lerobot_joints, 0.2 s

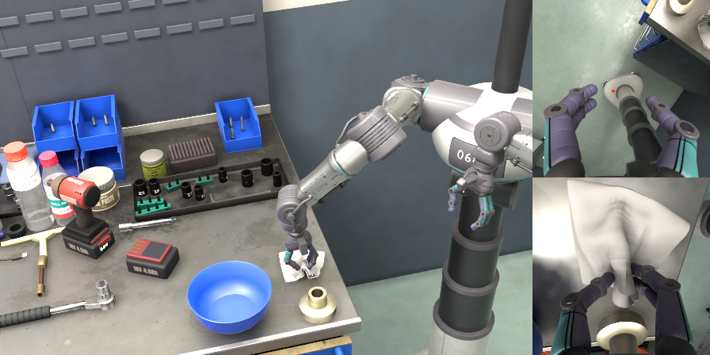R joints 107 -11 -39 92 -115 49 -22, 335 -278 27, -7 6 -100, -77 64 9, 12, tips 0 -12 96, 8 11 97, -8 11 97. L joints 100 26 106 125 95 96 -10, 260 30 232, 22 -13 -97, -35 -94 5, 45, tips 0 29 96, 8 -27 97, -8 -28 97. Torso joints 416. Camera 1176 256 985, -66 -48 -58, -55 83 -7
{"right_j1.pos": 107.4, "right_j2.pos": -11.3, "right_j3.pos": -39.2, "right_j4.pos": 92.4, "right_j5.pos": -114.9, "right_j6.pos": 49.3, "right_j7.pos": -22.1, "right_grip.pos": 14, "right_thumb_x.pos": 0.0, "right_thumb_y.pos": -11.9, "right_thumb_z.pos": 95.5, "right_index_x.pos": 7.6, "right_index_y.pos": 11.0, "right_index_z.pos": 96.8, "right_middle_x.pos": -7.6, "right_middle_y.pos": 11.3, "right_middle_z.pos": 96.8, "left_j1.pos": 100.2, "left_j2.pos": 26.2, "left_j3.pos": 106.5, "left_j4.pos": 124.8, "left_j5.pos": 95.4, "left_j6.pos": 96.4, "left_j7.pos": -10.5, "left_grip.pos": 54, "left_thumb_x.pos": 0.0, "left_thumb_y.pos": 28.9, "left_thumb_z.pos": 95.7, "left_index_x.pos": 7.6, "left_index_y.pos": -27.2, "left_index_z.pos": 96.8, "left_middle_x.pos": -7.6, "left_middle_y.pos": -28.2, "left_middle_z.pos": 96.7, "t1.pos": 416.1}

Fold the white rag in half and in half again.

{"right_j1.pos": 107.0, "right_j2.pos": -12.0, "right_j3.pos": -37.9, "right_j4.pos": 94.5, "right_j5.pos": -111.5, "right_j6.pos": 44.9, "right_j7.pos": -23.2, "right_grip.pos": 13, "right_thumb_x.pos": 0.0, "right_thumb_y.pos": -10.9, "right_thumb_z.pos": 95.5, "right_index_x.pos": 7.6, "right_index_y.pos": 10.6, "right_index_z.pos": 96.7, "right_middle_x.pos": -7.6, "right_middle_y.pos": 11.8, "right_middle_z.pos": 96.9, "left_j1.pos": 100.2, "left_j2.pos": 26.3, "left_j3.pos": 106.5, "left_j4.pos": 124.8, "left_j5.pos": 95.4, "left_j6.pos": 96.4, "left_j7.pos": -10.5, "left_grip.pos": 55, "left_thumb_x.pos": 0.0, "left_thumb_y.pos": 28.9, "left_thumb_z.pos": 95.6, "left_index_x.pos": 7.6, "left_index_y.pos": -27.5, "left_index_z.pos": 96.8, "left_middle_x.pos": -7.6, "left_middle_y.pos": -28.5, "left_middle_z.pos": 96.7, "t1.pos": 416.1}
